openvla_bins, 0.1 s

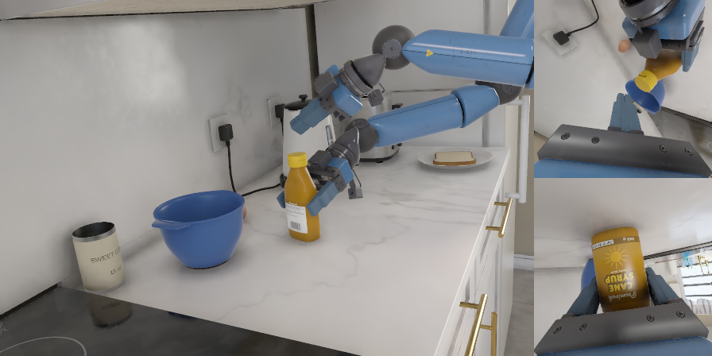R 63 51 999, -64 64 -43, 65 14 -75, 75. L 62 -102 965, -71 55 44, 19 75 -64, 0. Camera 408, -11 -95 -28

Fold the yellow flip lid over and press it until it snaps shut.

128 128 128 128 128 128 255 128 126 127 128 128 128 109
